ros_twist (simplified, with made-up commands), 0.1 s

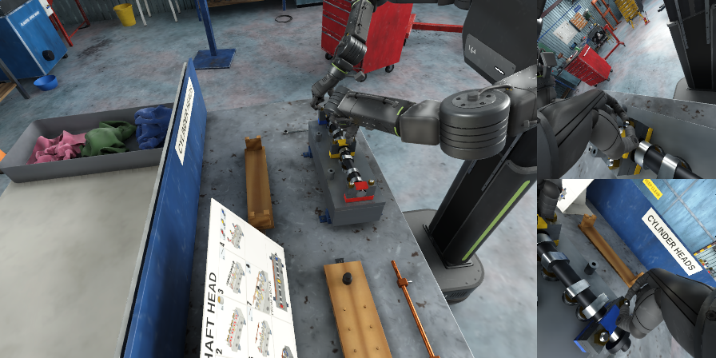R 496 -179 179, -2 -1 -100, 98 19 -2, 3, tips 14 29 89, 15 51 92, 5 38 53, -8 35 48, -18 34 43. L 447 0 178, 1 2 -100, 57 82 2, 4, tips 16 -27 90, 15 -49 92, 6 -38 53, -8 -35 48, -18 -34 44. Base. Camera 710 674 773, 0 -68 -73, -99 9 -9

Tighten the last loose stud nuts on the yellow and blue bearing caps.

right_twist: {linear: {x: 0.008, y: -0.001, z: 0.002}, angular: {x: 0.01, y: -0.01, z: -0.07}}
right_gripper: {position: 0.000}
right_thumb: {thumb_x: 0.002, thumb_y: 0.013, thumb_z: -0.008}
right_index: {index_x: 0.000, index_y: -0.011, index_z: -0.006}
right_middle: {middle_x: 0.000, middle_y: 0.000, middle_z: 0.000}
right_ring: {ring_x: 0.001, ring_y: 0.011, ring_z: -0.010}
right_little: {little_x: 0.000, little_y: 0.000, little_z: 0.000}
left_twist: {linear: {x: 0.000, y: 0.000, z: 0.000}, angular: {x: -0.01, y: 0.01, z: -0.08}}
left_gripper: {position: 0.000}
left_thumb: {thumb_x: 0.000, thumb_y: 0.000, thumb_z: 0.000}
left_index: {index_x: 0.000, index_y: 0.000, index_z: 0.000}
left_middle: {middle_x: 0.000, middle_y: 0.000, middle_z: 0.000}
left_ring: {ring_x: 0.000, ring_y: 0.000, ring_z: 0.000}
left_little: {little_x: 0.000, little_y: 0.000, little_z: 0.000}
cmd_vel: {linear: {x: 0.000, y: 0.000}, angular: {z: 0.00}}
